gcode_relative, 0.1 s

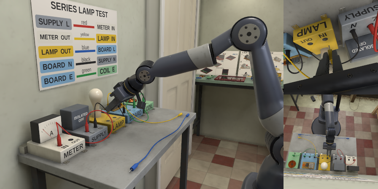R 677 81 100, 73 1 -69, 0 100 0, 11. Base. Camera 156 805 356, 45 -86 -22, -89 -46 0

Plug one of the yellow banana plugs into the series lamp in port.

G91 G1 X1.6 Y-1.8 Z-3.6 A0.0 B0.0 C0.0 S0.5
